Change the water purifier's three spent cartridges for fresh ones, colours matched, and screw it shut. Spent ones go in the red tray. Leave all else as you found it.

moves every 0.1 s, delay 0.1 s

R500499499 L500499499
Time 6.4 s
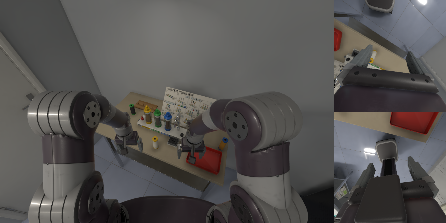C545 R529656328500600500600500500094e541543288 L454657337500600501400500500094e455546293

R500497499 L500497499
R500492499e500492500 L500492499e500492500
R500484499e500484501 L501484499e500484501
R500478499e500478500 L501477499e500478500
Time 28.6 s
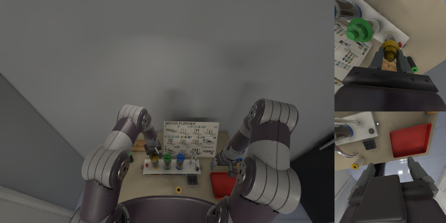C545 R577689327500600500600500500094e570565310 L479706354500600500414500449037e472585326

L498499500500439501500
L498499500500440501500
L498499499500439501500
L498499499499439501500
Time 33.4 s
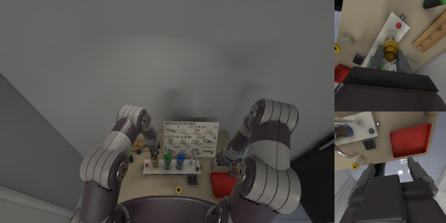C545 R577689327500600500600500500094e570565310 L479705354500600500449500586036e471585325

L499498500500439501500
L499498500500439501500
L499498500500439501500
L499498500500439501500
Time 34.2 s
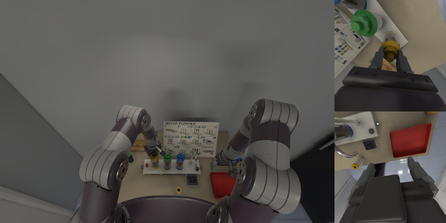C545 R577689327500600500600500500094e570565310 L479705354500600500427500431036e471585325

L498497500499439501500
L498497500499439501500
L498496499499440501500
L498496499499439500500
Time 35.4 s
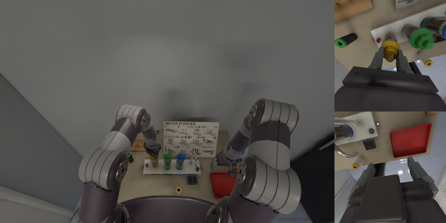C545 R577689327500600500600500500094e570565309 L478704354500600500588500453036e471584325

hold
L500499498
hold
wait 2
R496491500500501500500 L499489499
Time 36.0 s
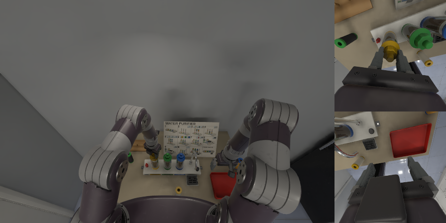C545 R577689327500600500600500500094e570565309 L479704353500600500588500453036e471584324

R492484501500502500466 L499478499
R484486502500500500500 L499467499
R476492504500498500500 L499461498
R467496508500495500500 L499457499
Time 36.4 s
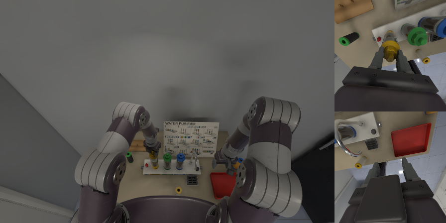C545 R574685328500600500600500499060e567561307 L479696353500600500588500453036e470577321

R459498511500493500500 L499456500
R453499513500492500500 L500457500
R449499514500492501500 L499459499
R448499513500493501500 L495464498500499500500
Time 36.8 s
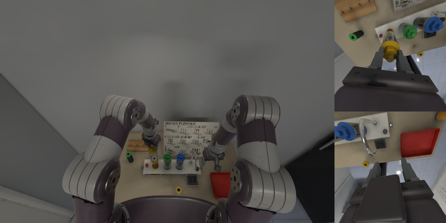C545 R558684333501600500600499507060e555561310 L479678354500600500588500453036e469565313

R447499513500493501500 L490470496500498500500
R448500513501494501500 L482481495499496500500
R448500514501495501500 L474490494499493500500
R448500514500496501500 L465498492500491500500
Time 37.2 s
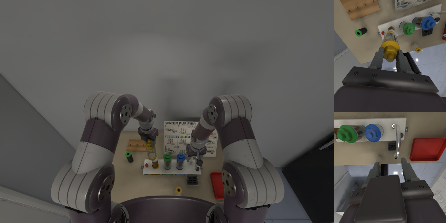C545 R536684338501600500599499517060e540563312 L475666353500600500590500456036e465557307

R448499514500497502500 L458502490500489501500
R448499514 L453504489500487501500
R448500513501499501500 L451504489500486501500
R448500513 L449505488500486501500
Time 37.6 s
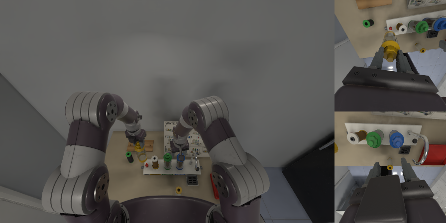C545 R514684344501600500598500521060e527566313 L458666349501600500596499471036e457555305

R450500513500501501500 L450505488500485501500
R452504513500503501500 L454504489500486501500
R455510513501504501500 L460503490500488501500
R462520511501507501500 L471502493500491501500
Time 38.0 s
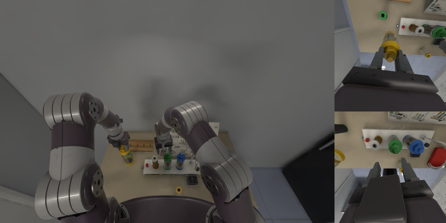C545 R491685350501600500598499519060e513575314 L435669344501600500600499493036e444556304

R471531508500509501500 L482501495500494501500
R483537504500510502500 L493500497
R492537502501509502500 L499499498
R498529500501507501500
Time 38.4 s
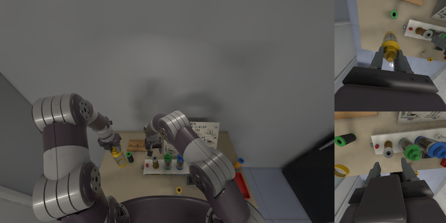C545 R480696353501600499600499508060e508587317 L428670342500600500600500501036e442556303

R501520499501505501500
R501510499
hold
hold
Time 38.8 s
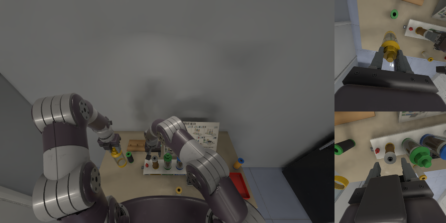C545 R479706354500600500600500500060e505594319 L428670342500600500600500501036e441556303

hold
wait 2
R502499498 L502499499
R503499498 L503498499
L503498499
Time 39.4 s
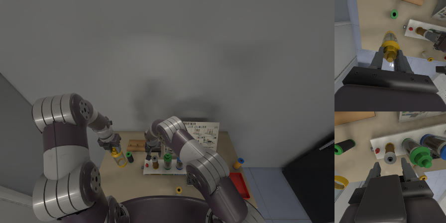C545 R479706353500600500600500500060e506594319 L428670342500600500600500501036e441556303

R502499499
hold
hold
R500506498
R500514497
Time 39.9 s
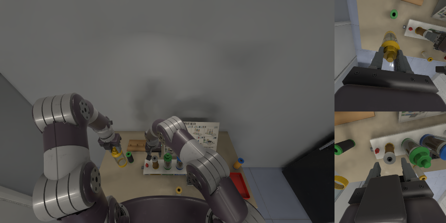C545 R480706354500600500600500500060e506594319 L428670342500600500600500501036e441556303

R500519497 L501499499
R500520497
R500517498
R501512498
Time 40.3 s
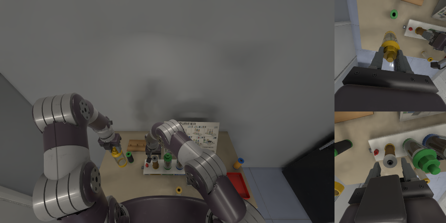C545 R479713353500600500600500500060e505600320 L428670342500600500600500501036e441556303

R501505498
hold
hold
hold
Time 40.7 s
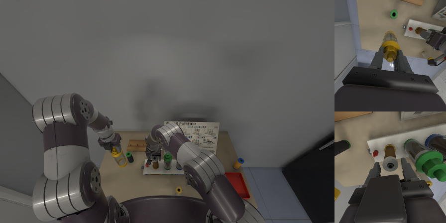C545 R479717352500600500600500500060e504603320 L428670342500600500600500501036e441556303

R501499499500500500460
R501499499500500500460
R501499499500500500460
R501499499500500500490
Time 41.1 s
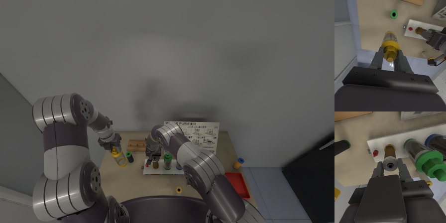C545 R479717352500600500600500500042e504603320 L428670342500600500600500501036e441556303

R501498499500500500490
R501490499500500500490
R501480498
R501474497
R501474493
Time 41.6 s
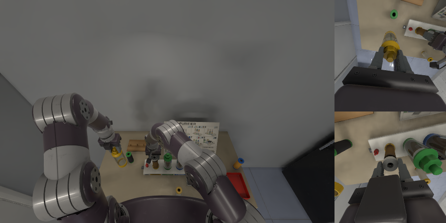C545 R479711352500600500600500500042e504600319 L428670342500600500600500501036e441556303

R501485484500501500500
R501499475
R501512468
R501520464
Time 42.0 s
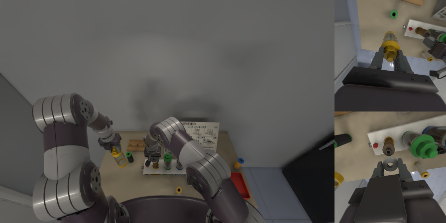C545 R479708345500600500600500499042e504592316 L428670342500600500600500501036e441556303

R502527463
R502532465
R502537471
R501539480
